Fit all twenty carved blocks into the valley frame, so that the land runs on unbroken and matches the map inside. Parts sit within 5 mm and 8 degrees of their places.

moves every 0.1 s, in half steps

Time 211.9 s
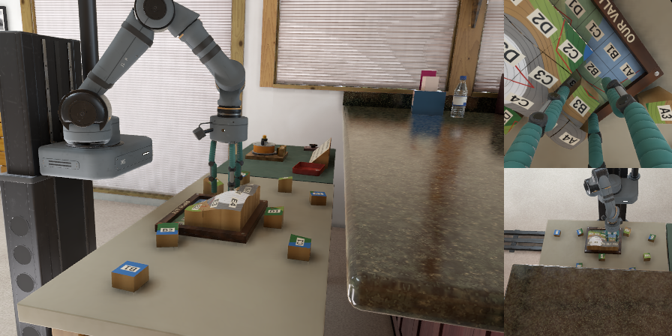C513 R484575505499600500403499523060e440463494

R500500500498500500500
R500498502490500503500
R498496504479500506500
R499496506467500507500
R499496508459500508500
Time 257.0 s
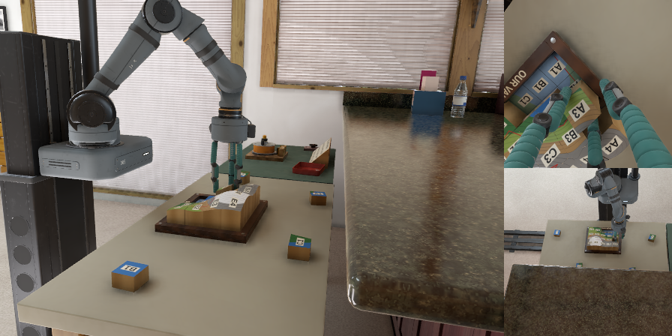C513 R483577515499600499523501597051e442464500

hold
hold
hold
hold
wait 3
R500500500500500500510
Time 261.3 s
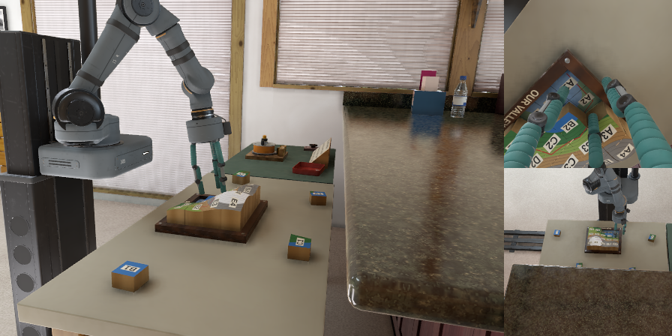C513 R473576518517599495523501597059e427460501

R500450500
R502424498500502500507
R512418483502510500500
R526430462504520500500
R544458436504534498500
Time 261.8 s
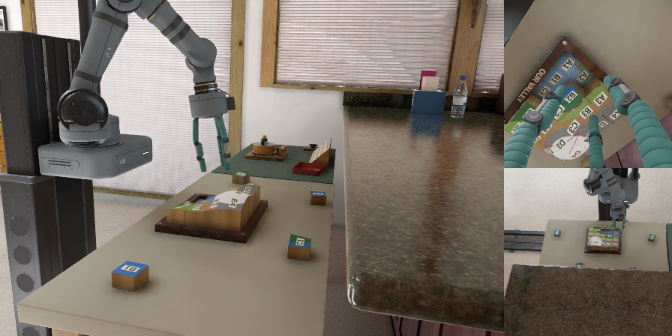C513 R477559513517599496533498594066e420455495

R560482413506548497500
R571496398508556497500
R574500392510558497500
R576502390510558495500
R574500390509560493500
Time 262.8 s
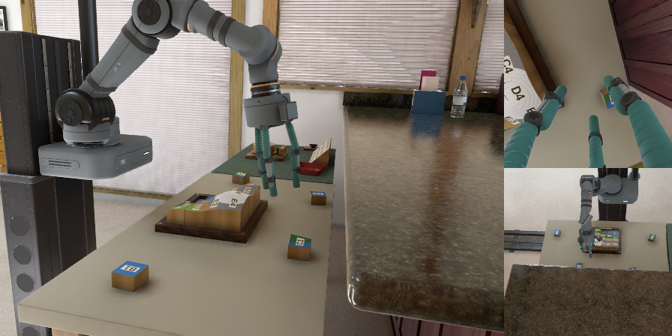C513 R517558457518598497598483513066e447469474

R574520394509556493500
R562544411507548495500
R548570434504536496500
R530568461502522496500
R514550481
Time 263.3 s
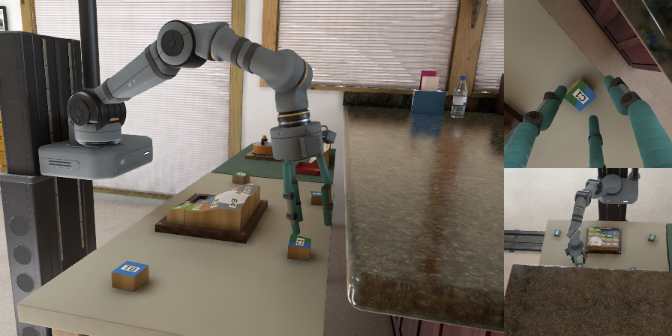C513 R530571439519598497596481479066e462484463

R506524497
R502508500498500498500
hold
hold
R498512500
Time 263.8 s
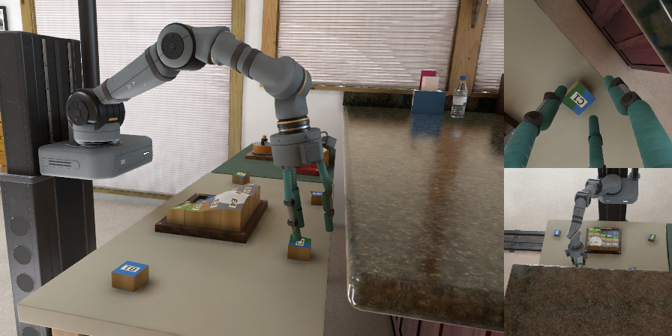C513 R530574438520598496596480479066e463486462

R498522502
R500530500
R500530500
R500524500
R500514502498500500460
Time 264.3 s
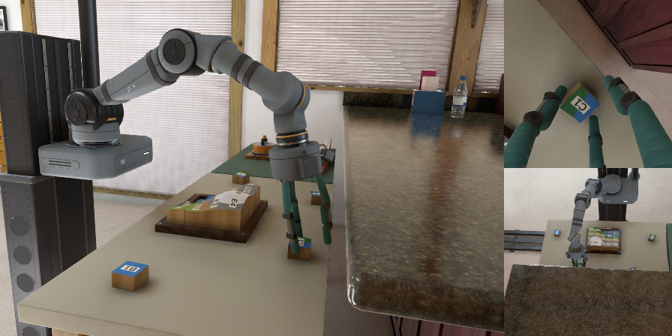C513 R530581438520598496596480479066e463488462

R500508500498500500460
R500504500500500500460
R500502498500500500460
R500500500500500500460
R500500500500500500460
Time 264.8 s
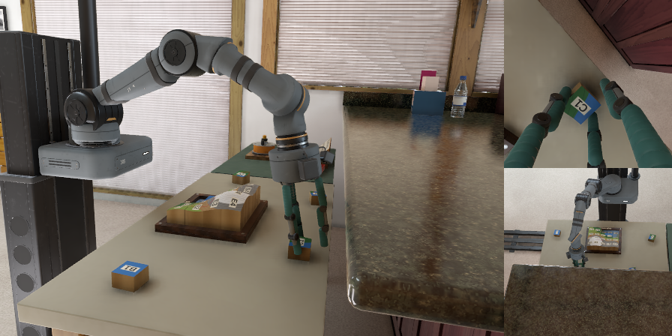C513 R530581438520598496596480479052e463489462

R500500500500500500460
R500500500500500500460
hold
hold
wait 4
R493488505498494502500
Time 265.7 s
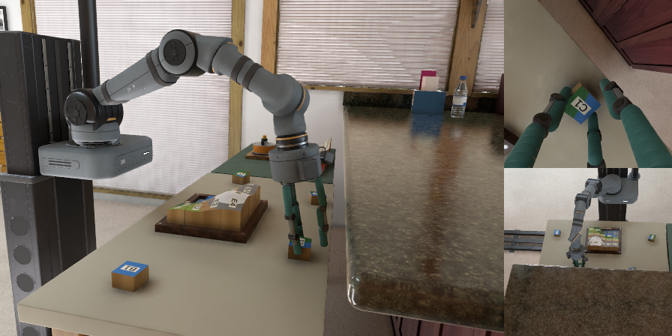C513 R530581438520598496596480479052e463489462

R487472513498482504500
R469444527495462508500
R454420540493444509500
R439408551491428513500
R431410558490418517500
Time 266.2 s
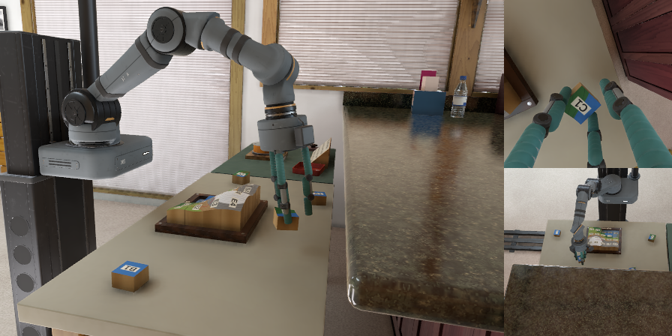C513 R520565446516599497597485520052e455476467

R428430562492412517500
R426452564494410518500e453462528
R426476564497410516500
R426492562499410516500
R428500562501410516500
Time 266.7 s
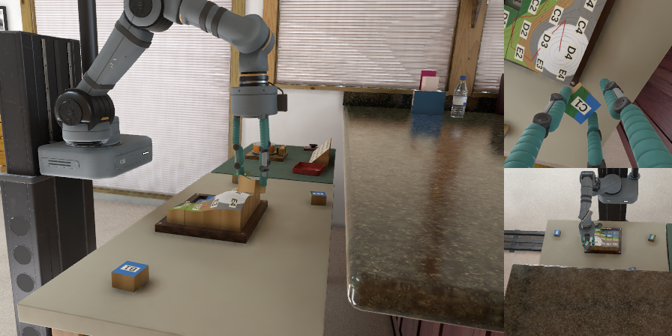C513 R501554463505600499551499586052e441464475

R428502564503410514500
R426500564505410514500
R426500562507410515500
R428500562509410513500
R428500564511412513500
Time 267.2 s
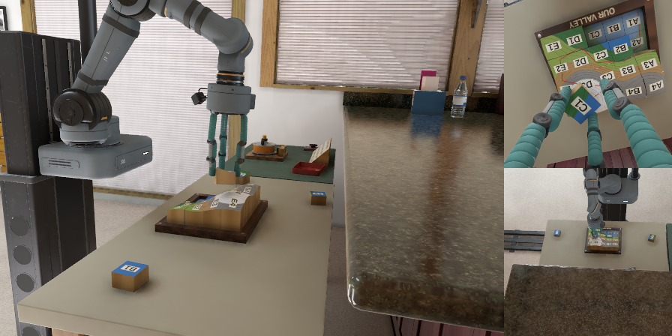C513 R481554479493600502470497595052e431458481

R426500564511412511500
R428502562513412511500
R430516560515414511500
R435534556517418510500
R448556545515436507500
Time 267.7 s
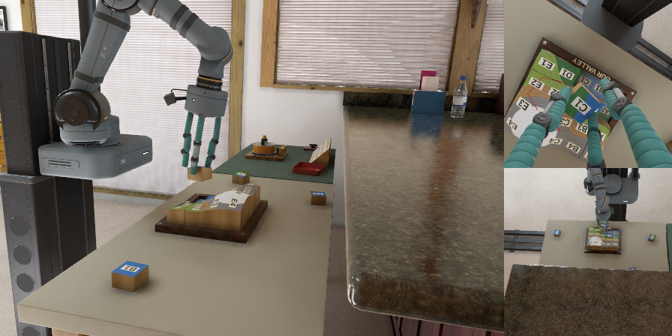C513 R462557495482598504412483544052e424455486

R463570533512456505500e519520510
R478562518506476503500
R491538507504490500500
R498516500
hold
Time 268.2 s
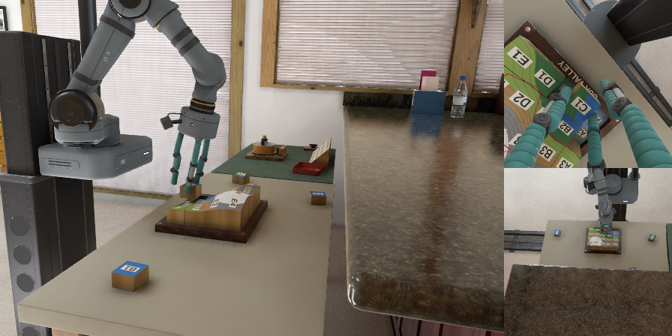C513 R456570499479598505405478522052e428459488

R500500500
hold
hold
hold
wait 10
R508506499
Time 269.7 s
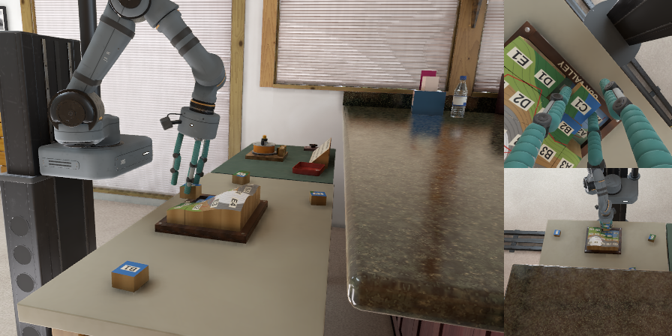C513 R456570499479598505405478522052e428459488

R514512497
R516516497
R512516497
R508518497
R506520499
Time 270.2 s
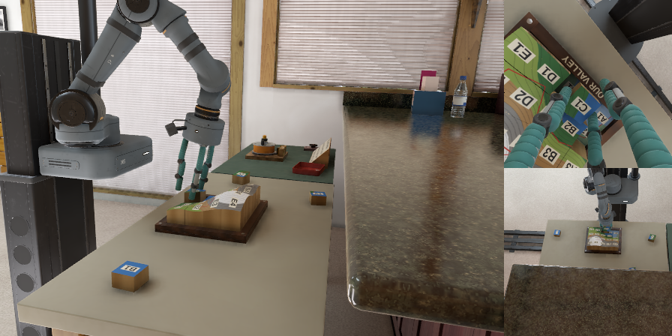C513 R460574499479598505405478522052e433461488

R502522500
R500522500
R498516500
R500510500
hold
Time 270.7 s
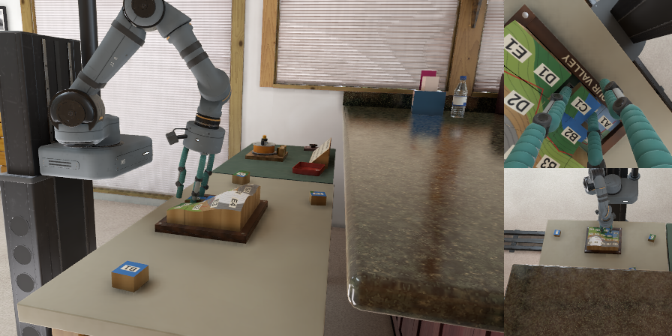C513 R460579499479598505405478522052e436463489

hold
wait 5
R500500500498500500510
R500500500498500500508
hold
hold
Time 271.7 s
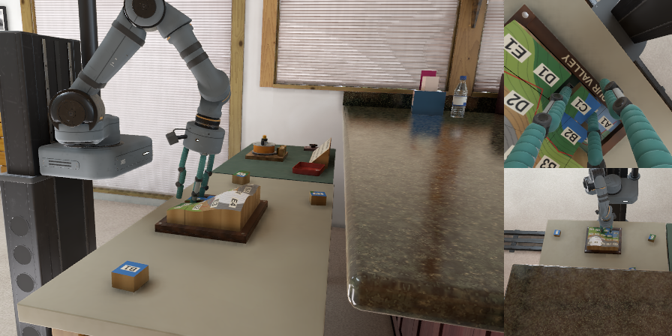C513 R460579499479598504405479522052e436463489

hold
hold
hold
hold
hold
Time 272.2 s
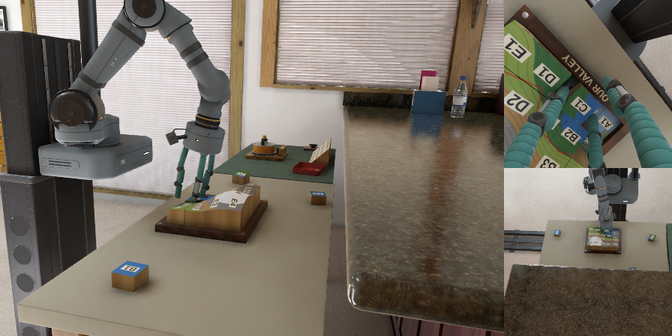C513 R460579499479598504405479522060e436463489

R500498502490500503500
R498494504475500506500
R499490508467500509500
R499490508463500509500
R499492506465500507500
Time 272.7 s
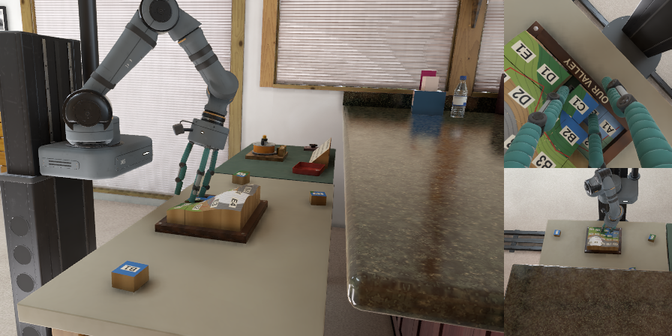C513 R459577500473594480406479528060e441464498

R500494504471500505500
R496496498484500505500
R495498488
R494500477
R494500475500500500500
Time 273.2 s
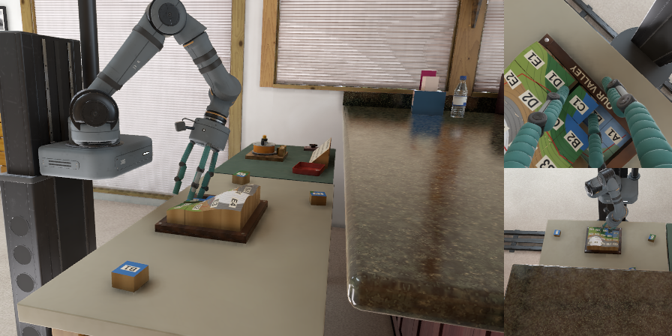C513 R459576497471591470407480530060e444465503

R496500482
R497500490
hold
R500500498
hold
hold
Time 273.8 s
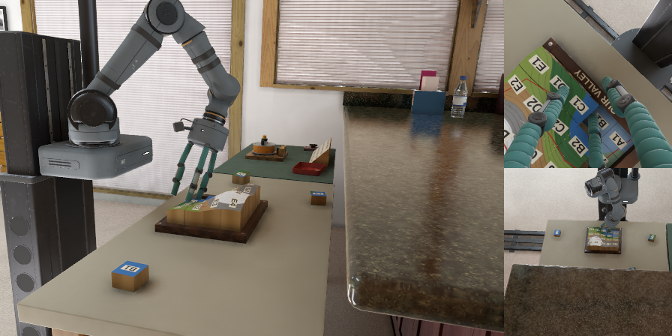C513 R458576495471591470407480530060e443465502

R500498502
R501492506
R501480506
R500466500500502500507
R499442486498506496500
